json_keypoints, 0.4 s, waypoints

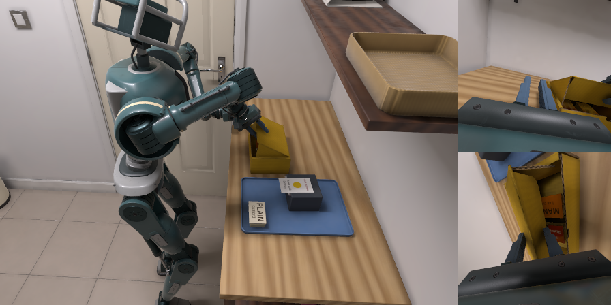R 445 96 987, 66 -6 -75, -75 8 -66, 37. L 421 294 983, 99 -9 12, -9 -100 1, 18. Base. Camera 204 -982 1750, 8 78 -62, 100 -9 2
{"right": {"points": [366.0, 103.0, 1076.9, 466.2, 93.5, 1005.5, 423.5, 98.0, 967.8]}, "left": {"points": [302.1, 305.4, 968.9, 419.0, 275.6, 983.2, 422.5, 313.3, 983.0]}, "base": [0.0, 0.0, 0.000]}

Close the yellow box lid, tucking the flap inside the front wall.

{"right": {"points": [348.3, 104.4, 1049.7, 456.7, 94.5, 992.0, 420.3, 98.4, 949.9]}, "left": {"points": [302.3, 305.0, 968.8, 419.2, 275.2, 983.2, 422.7, 312.9, 982.9]}, "base": [-0.2, -0.2, 0.000]}
